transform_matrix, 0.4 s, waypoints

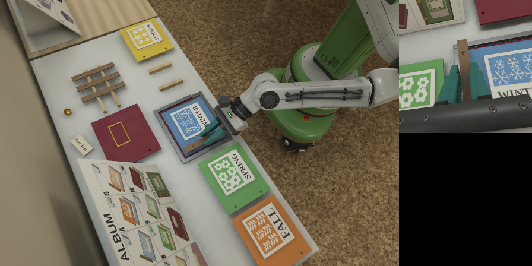R 849 172 60, 76 -1 -65, 0 -100 1, 19. Base. Camera 1069 420 773, -26 -34 -90, -87 50 6
matrix: 0.646 0.000 0.763 0.849 0.009 -1.000 -0.007 0.172 0.763 0.011 -0.646 0.060; gripper: 0.019
base: 0.000 0.000 0.000

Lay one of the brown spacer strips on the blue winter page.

matrix: 0.646 0.000 0.763 0.850 0.008 -1.000 -0.007 0.172 0.763 0.011 -0.646 0.036; gripper: 0.009
